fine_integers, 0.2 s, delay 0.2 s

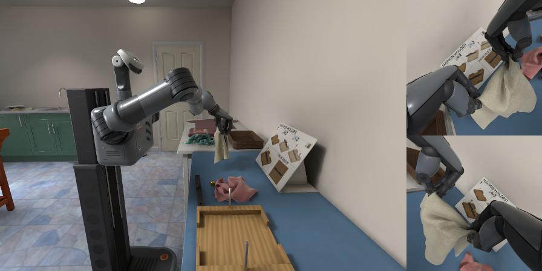R 510 200 249, 7 8 -99, 92 38 10, 0, tips 17 34 122, 24 49 124, 6 52 123, -13 47 121. L 502 335 249, 9 -7 -99, -96 25 -11, 0, tips 16 -30 123, 23 -46 123, 6 -46 124, -13 -48 121. Base. Camera 460 -875 502, -6 97 -25, 100 6 0
51004,20020,24868,17329,26021,1677,0,1698,3394,12239,2363,4890,12435,560,5167,12281,-1260,4741,12104,50154,33483,24895,-18951,24639,-1754,0,1620,-3018,12314,2337,-4579,12333,560,-4597,12386,-1262,-4750,12053,0,0,0

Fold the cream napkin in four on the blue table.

51252,25304,20095,17417,26143,1308,0,2025,6078,11116,2159,2949,11426,560,4576,11973,-1297,4754,12113,50390,38746,20093,-19185,24790,-1314,0,2003,-6164,10970,2223,-2909,11464,560,-3763,11961,-1220,-4824,12049,0,0,5
